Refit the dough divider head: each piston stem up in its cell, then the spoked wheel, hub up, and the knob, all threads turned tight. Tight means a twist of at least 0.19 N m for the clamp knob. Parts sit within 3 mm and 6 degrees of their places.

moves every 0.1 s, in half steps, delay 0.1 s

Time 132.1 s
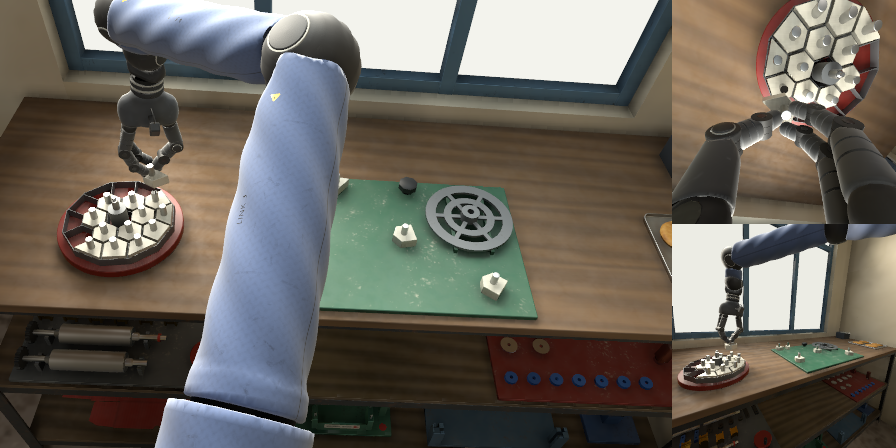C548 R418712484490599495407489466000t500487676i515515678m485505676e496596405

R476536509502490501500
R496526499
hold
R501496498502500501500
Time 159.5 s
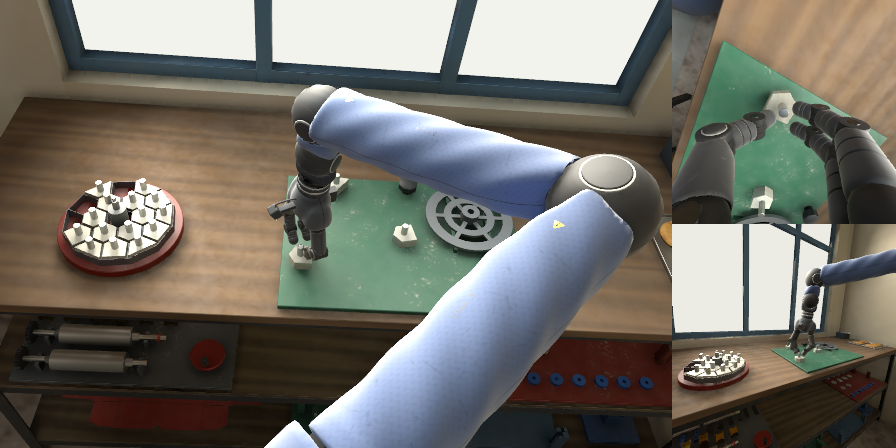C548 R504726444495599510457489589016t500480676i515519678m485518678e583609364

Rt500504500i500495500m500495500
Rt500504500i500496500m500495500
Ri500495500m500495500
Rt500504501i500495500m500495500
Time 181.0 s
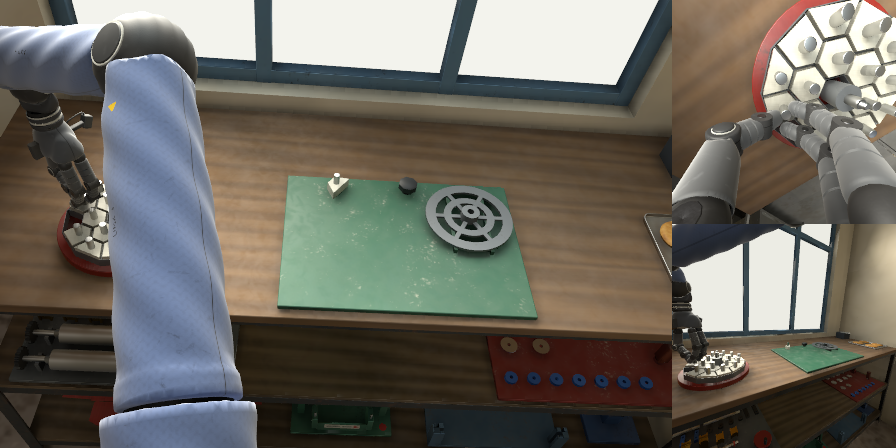C548 R386724469510599491577487437001t500487677i515515679m485505676e453599404

hold
Rt500503499i500495498
R499496497t500501500i500499500
R499494497t500498500i500502500m500502500
R501490498t500497500i500503500m500503500
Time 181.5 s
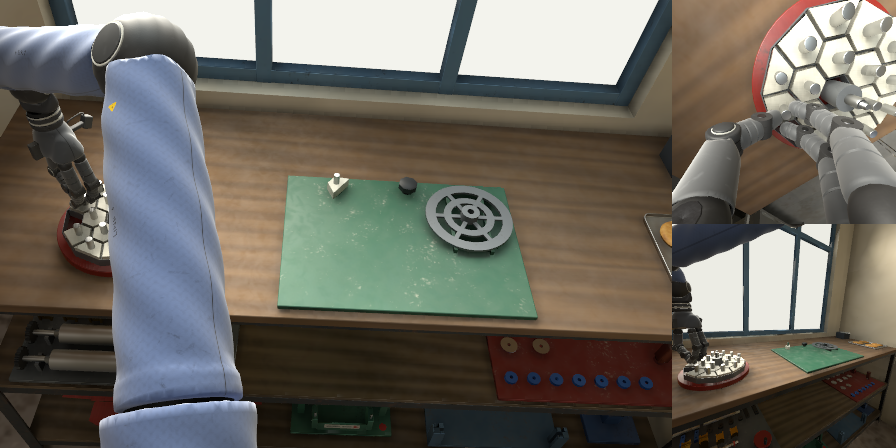C548 R386724469510599492577487437002t500486677i515516679m485505676e453599404

R501468498t500496499i500504499m500505500
R509446499500498500500t500492500i500507500m500511501
R544436506502494501500t500490500i500508500m500515502
R586444515499492502500i500506500m500513502
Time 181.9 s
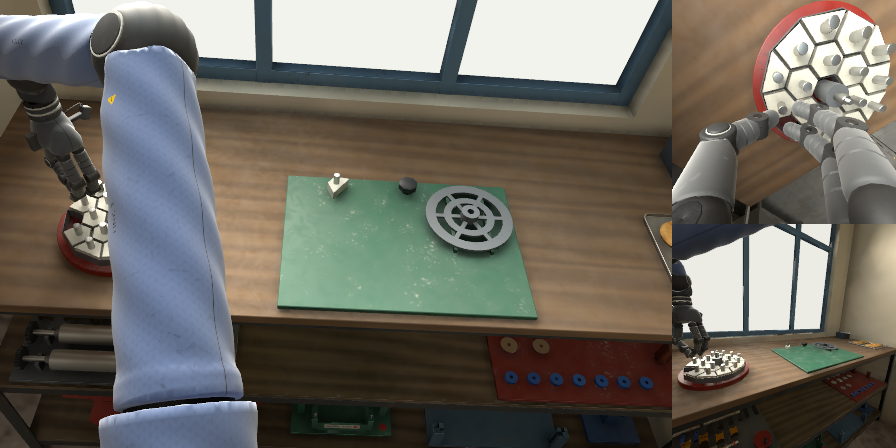C548 R389715470511599492578487439018t500478677i515522679m485515677e456592402

R617460523499490502500i500503499m500509501
R629480524500488500500
R633492524500486500500
R631496523500486500500
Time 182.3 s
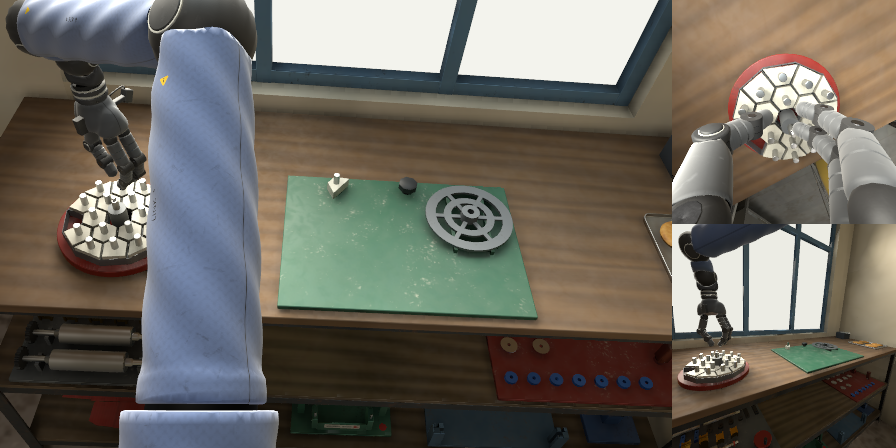C548 R415710475510599493583488446028t500474677i515525678m485524678e476585402

R629498523500486500500m500501500
R629498524500486500500e584506500
R631496525500486500500e584512500
R631498525500486500500
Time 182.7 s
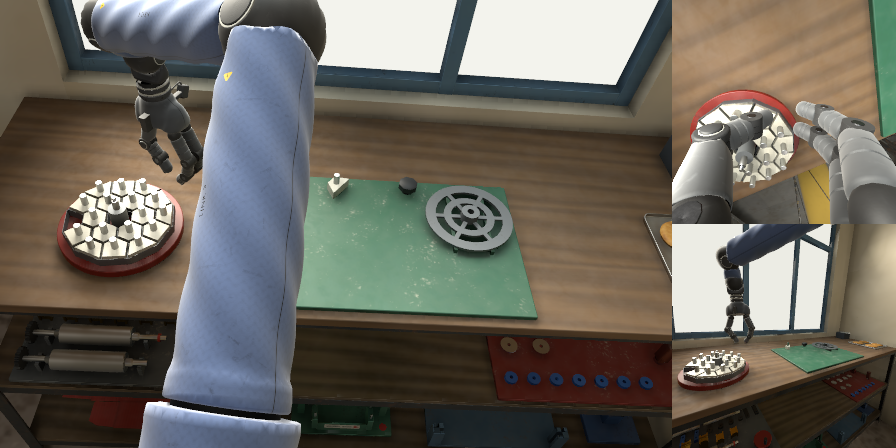C548 R443710480510599494588488454028t500474677i515525678m485524678e495584401

R631498525503486499500e579516496
R629496523503486499500e579522496
R629498523500486500500
R629498524500486500500e568522492
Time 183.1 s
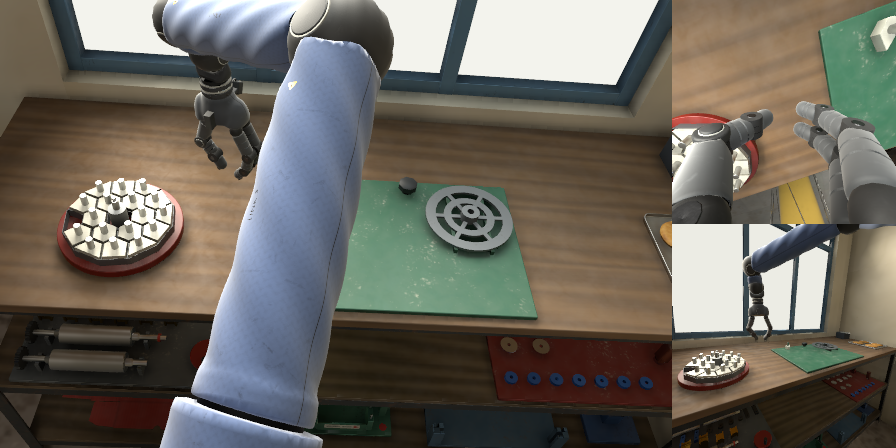C548 R471710486510599496593489464028t500474677i515525678m485525678e513585398

R629498524501486498500e565528494
R631498525501486498500
R629502524500486500500
R625504523502488501500e554536496
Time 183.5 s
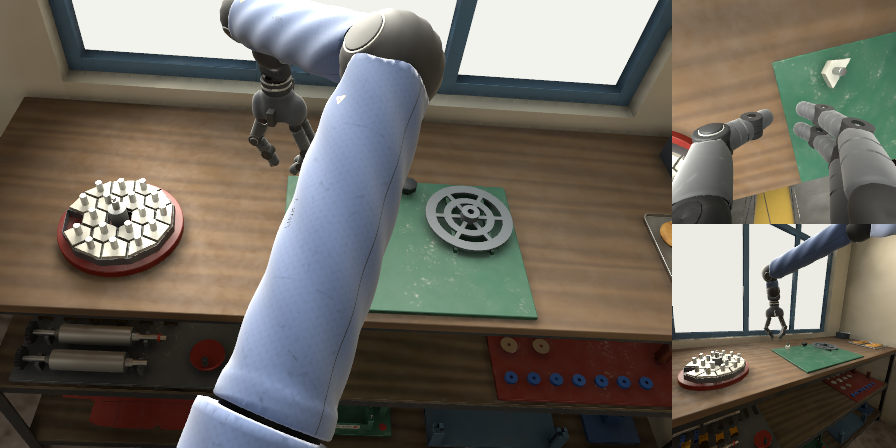C548 R498711492510599496596489474028t500474677i515525678m485525678e526589395

R615514520503490499500e551546499
R598524517503492499500
R561532511501494498500
R532532506501496498500e510540509
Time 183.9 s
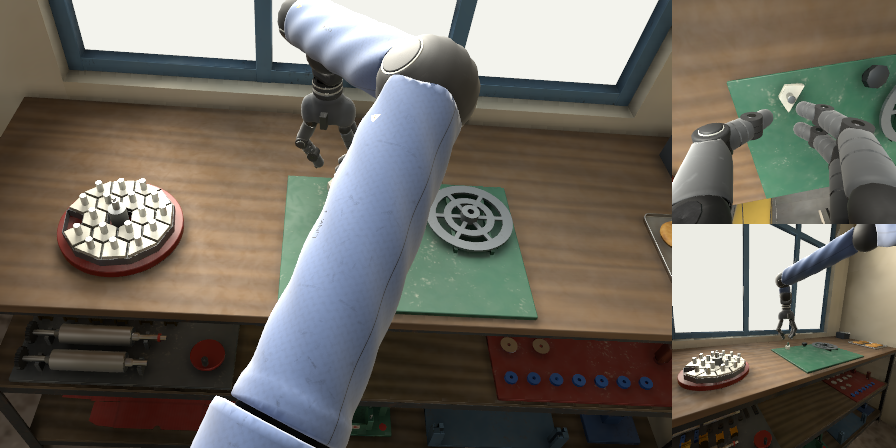C548 R519716495510599497597490480028t500474677i515525678m485525678e535595394

R508520501e505534510
R501508498
hold
R497496497
